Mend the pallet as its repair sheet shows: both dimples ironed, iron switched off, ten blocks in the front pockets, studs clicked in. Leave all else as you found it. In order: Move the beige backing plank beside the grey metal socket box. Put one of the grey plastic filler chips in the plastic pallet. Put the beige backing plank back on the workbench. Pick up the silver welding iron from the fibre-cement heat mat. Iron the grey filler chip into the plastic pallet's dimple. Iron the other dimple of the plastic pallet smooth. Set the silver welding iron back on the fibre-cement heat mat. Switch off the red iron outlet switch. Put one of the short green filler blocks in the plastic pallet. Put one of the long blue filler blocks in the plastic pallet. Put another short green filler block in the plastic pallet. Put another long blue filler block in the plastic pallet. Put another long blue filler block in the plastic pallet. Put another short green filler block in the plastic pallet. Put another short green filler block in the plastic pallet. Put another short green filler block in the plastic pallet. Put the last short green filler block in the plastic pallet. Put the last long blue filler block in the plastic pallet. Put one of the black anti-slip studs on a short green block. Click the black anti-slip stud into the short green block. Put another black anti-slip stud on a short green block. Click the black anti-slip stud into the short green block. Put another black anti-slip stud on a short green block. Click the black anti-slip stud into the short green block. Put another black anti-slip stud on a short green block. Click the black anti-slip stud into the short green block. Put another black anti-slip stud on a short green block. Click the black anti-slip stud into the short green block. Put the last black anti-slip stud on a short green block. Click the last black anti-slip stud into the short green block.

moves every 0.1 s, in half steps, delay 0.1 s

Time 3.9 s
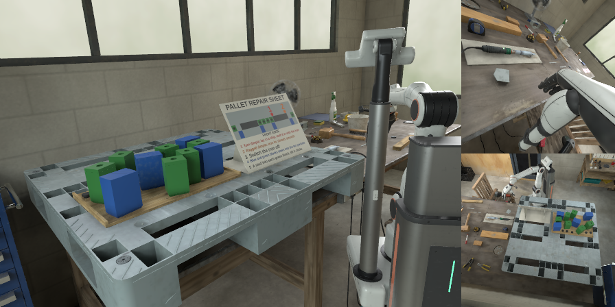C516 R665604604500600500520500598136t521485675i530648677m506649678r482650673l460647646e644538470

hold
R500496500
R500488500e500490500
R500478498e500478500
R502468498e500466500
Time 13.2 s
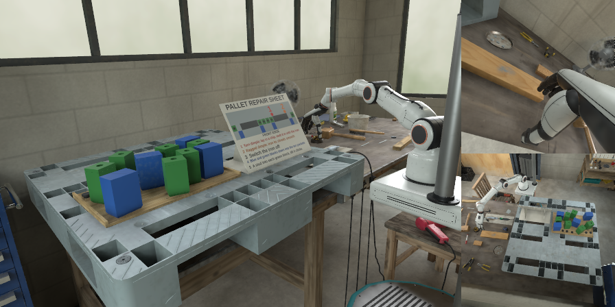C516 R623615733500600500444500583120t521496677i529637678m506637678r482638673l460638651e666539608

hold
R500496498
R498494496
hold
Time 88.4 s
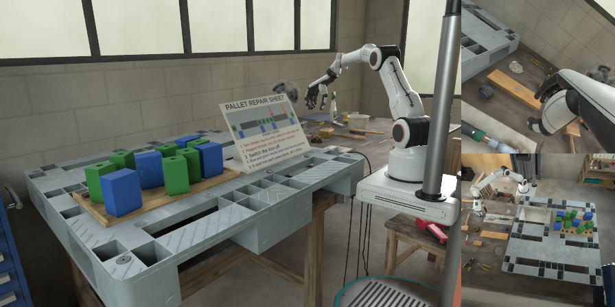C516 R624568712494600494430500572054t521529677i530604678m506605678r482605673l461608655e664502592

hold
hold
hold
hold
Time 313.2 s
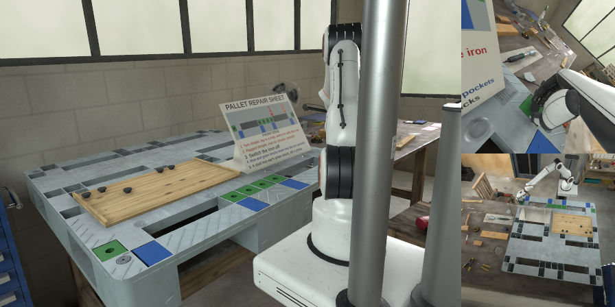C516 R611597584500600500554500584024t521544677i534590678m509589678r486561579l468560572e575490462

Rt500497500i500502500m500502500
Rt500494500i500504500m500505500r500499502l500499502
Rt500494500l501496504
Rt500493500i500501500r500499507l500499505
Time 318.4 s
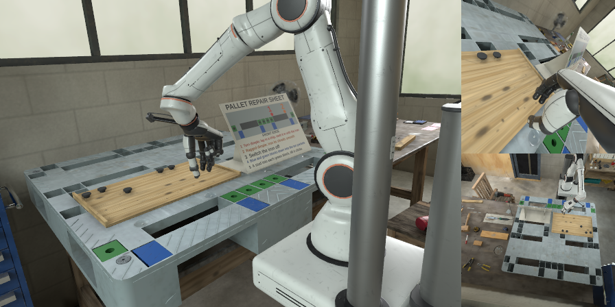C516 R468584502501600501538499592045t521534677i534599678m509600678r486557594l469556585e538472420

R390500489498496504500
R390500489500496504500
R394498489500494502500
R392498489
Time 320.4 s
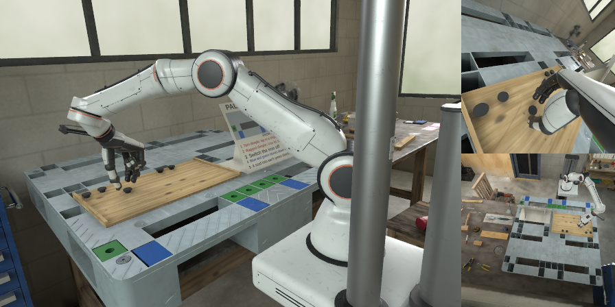C516 R405589497500600500531500595045t521534677i534599678m509600678r486557594l469556585e495502429

hold
R504496498
hold
R504500500
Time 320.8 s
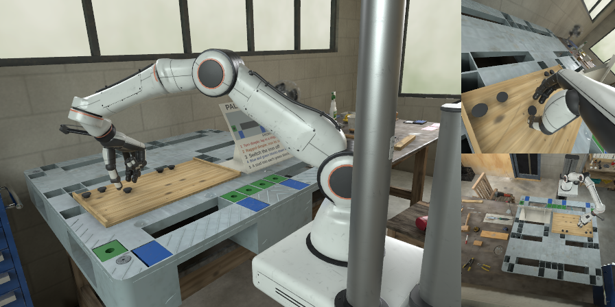C516 R405588497500600500531500595045t521534677i534599678m509600678r486557594l469556585e495502429

R508512502
R512522502
R510526500
R504522500t500503500i500497500m500495500
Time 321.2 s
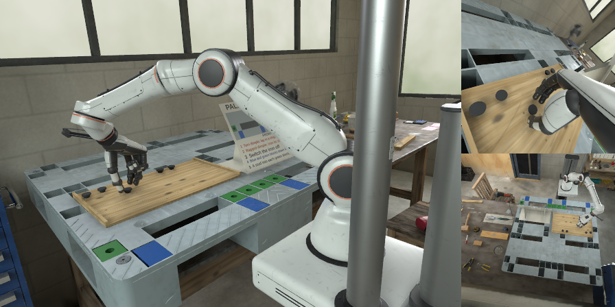C516 R406593497500600500531500595045t521534677i534599678m509600678r486557594l469556585e495502429

R502514500t500509500i500491500m500490500
R504506500t500511500i500489500m500487500
R504502500t500511500i500488500m500494500
Rt500504500i500495500m500494500
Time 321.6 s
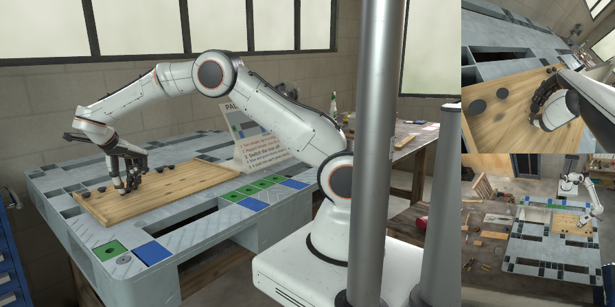C516 R406595497500600500531500595026t522542677i534590678m509588678r486557594l469556585e495502429

Rt500501499i499500500m500498499
Rt501506498i499498499m500496499r500500499l501500498
R506496500t501511497i499496498m500496498r500500496l501500496
R510480500t501513497i499494498m500495498
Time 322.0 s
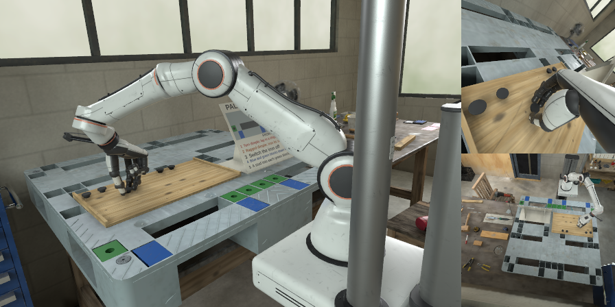C516 R406595497500600500531500595023t521543677i534588678m509586678r486557593l470556584e495502430

R520460503r500500496l501501496
R544446507t501512497m499494498r500500496l501501496
R568450510r500500496
R588470513r500501496l500501497
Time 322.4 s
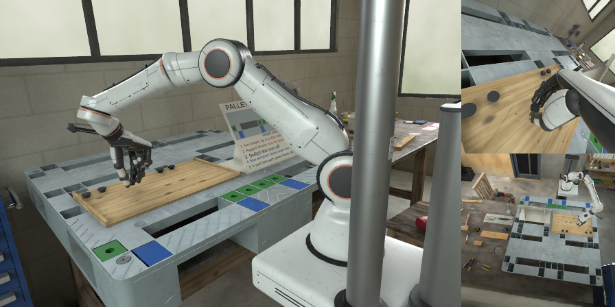C516 R415586498499600500531500595022t522544676i533588678m508586678r486557587l470557578e503493428

R599490515r500501496l500501497
R602498515500500498500
R604498515r499501496l500501497
R604498515
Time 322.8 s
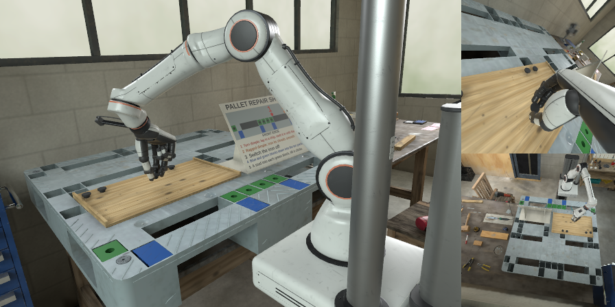C516 R433585501499600500530500595021t522544676i533588678m508586678r486558583l470558575e514484427

R604498515
R602496515r500502499l500501499
R602496515
R604498515
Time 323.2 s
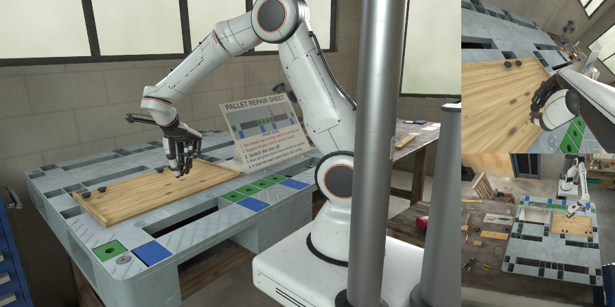C516 R458585505499600500530500595021t522544676i533588678m508586678r486560580l469560573e532474423

R602498515r499502499
R604498515
R604498515
R602498513
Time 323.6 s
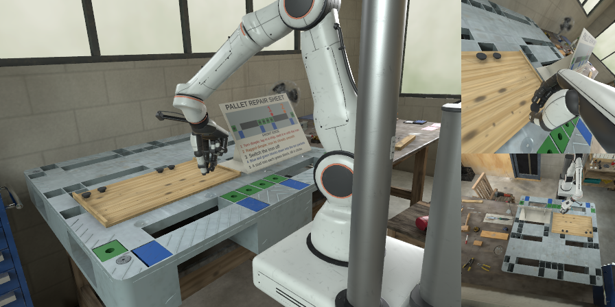C516 R477585507499600500530500595021t522544676i533588678m508586678r485561580l469560572e543471419

R602498513
R602498515
R602498515
R601498515
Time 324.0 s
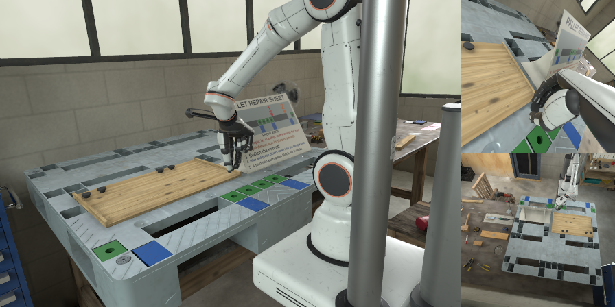C516 R502585511499600500530501595021t522544676i533588678m508586678r485561579l469560572e556468411

R602498515
R604498515
R601506515
R590524513
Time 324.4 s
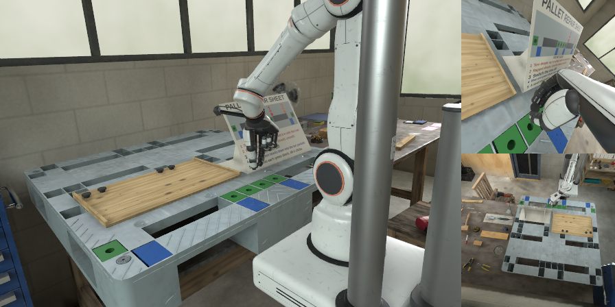C516 R521585514499600499530501595021t522544676i533588678m508586678r485561579l469560572e561468405

R572538510t500511497
R546536507
R526528503
R512516502
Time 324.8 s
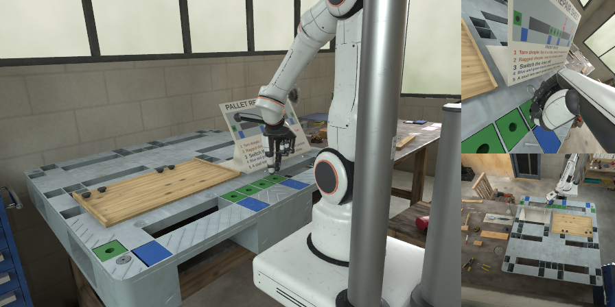C516 R535592516499600499530501595021t521544676i533588678m508586678r485561580l469560572e561468404

R506508500
R504502500
R502500500
hold
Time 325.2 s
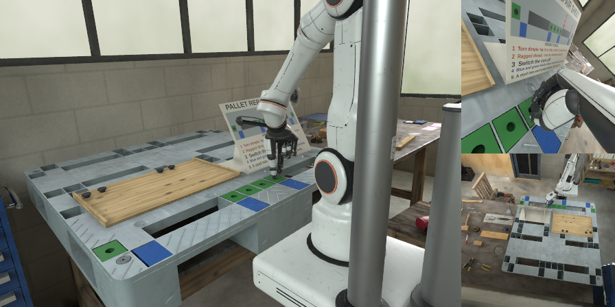C516 R536594516500600500531500595021t521544676i533588678m508586678r485561580l469560572e561468405

hold
hold
hold
hold
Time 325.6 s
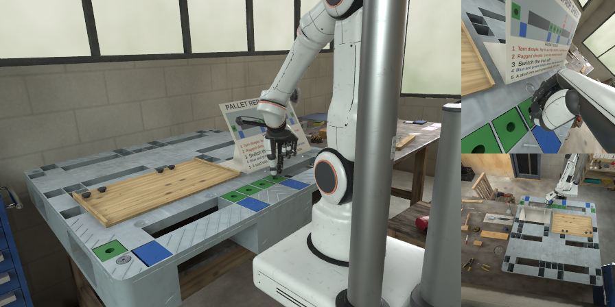C516 R536594516500600500531500595021t521544676i533588678m508586678r485561580l469560572e561468405

R498500500
hold
hold
R502508498
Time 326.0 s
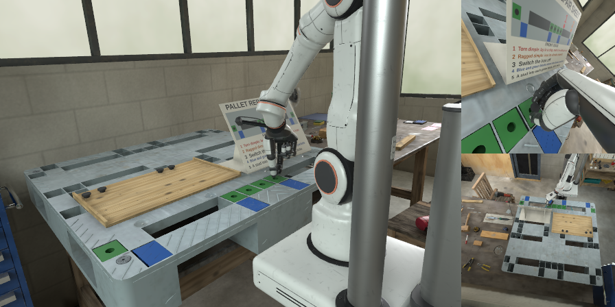C516 R536594516500600500531500595021t521544676i533588678m508586678r485561580l469560572e561468406

R502516496
R502516498
R500508500t500508498i499495499m500496498
R500504500t500503499i500498499m500498499
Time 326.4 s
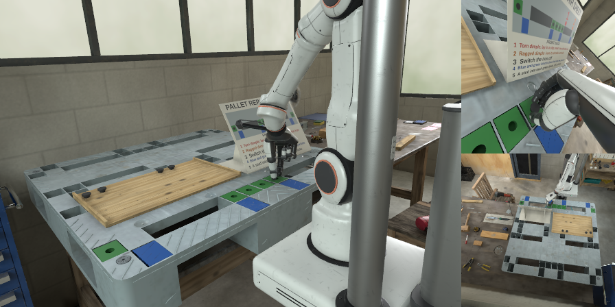C516 R536597516500600500531500595022t521544676i533588678m508586678r485561580l469560572e560468407

R500504498t500499500i500501500m500501500
Rt500499500i500502500
Rt500499500i500502500m500502500
Rt500498500i500503500m500503500
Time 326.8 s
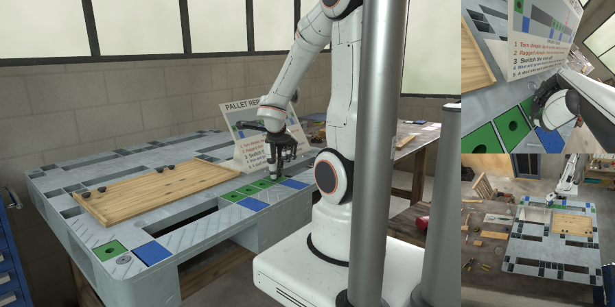C516 R536597516500600500531500595025t521542676i534589678m508587678r485561580l469560572e560468408

Rt500495500i500504500m500505500
Rt500495500i500503500
Rt500495500i500501500
Rt500495500i500502500m500505500r500499502l500499502
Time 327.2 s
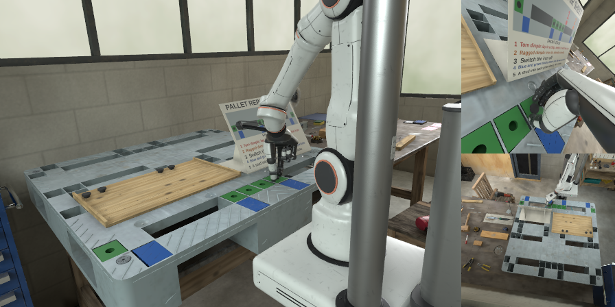C516 R536597516500600500531500595033t521538676i534593678m508592678r485561580l469560572e560468408

Rt501491500i500505500m500510500r501500505l499500504
Rt501490501i500505500m500511500r501498505l500498505
Rt501490501i500504500m501506500r501497509l501497508
Rt500499500r500498507l502497505
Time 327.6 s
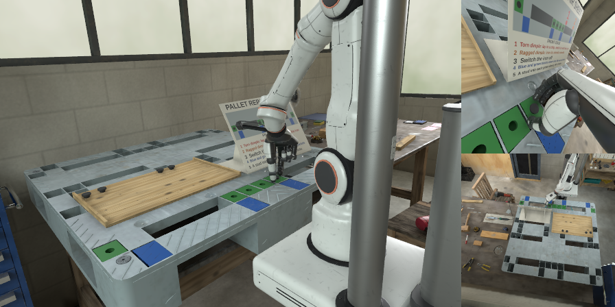C516 R536597515500600500531500595048t522530676i534598678m508601678r486559585l468558577e560468408

Rt500504500i500499500r499499507l502498506
R502498500t500509500i500497500m500498500r499500502l501500502
R500490500t500513498i500495499m500495499r500500497l501501497
R500482500t501513498i499495499m500494499l501501496
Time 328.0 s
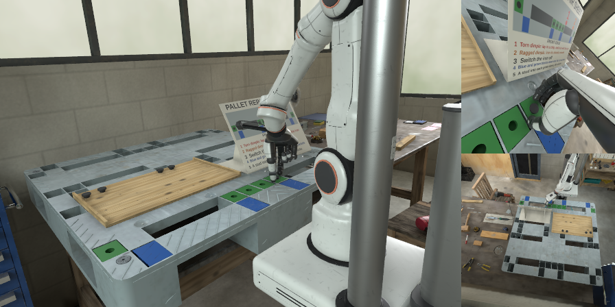C516 R536597515500600500531500595043t522535676i534597678m509600678r486558592l470556583e560468407

R498480500t500496501i500503501m500500501r500500503l500500502
R500486500i500505501m500502501r500500503l500500502
R500494500r500500503l500500503
R500496500r500500502l500499502
